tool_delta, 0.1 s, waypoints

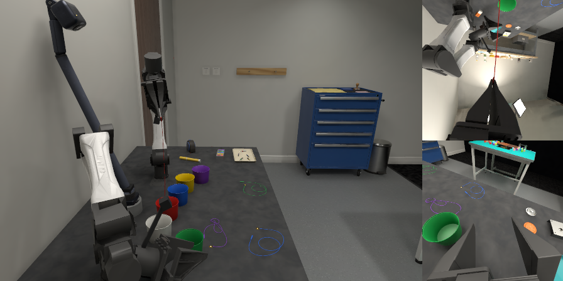R -36 440 532, 85 45 29, 45 -31 -84, 75. L -159 194 845, 23 33 -91, 97 -12 21, 3. Camera 557, 0 31 95, 100 0 0

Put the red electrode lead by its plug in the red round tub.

R500500500 L551493524502518499497
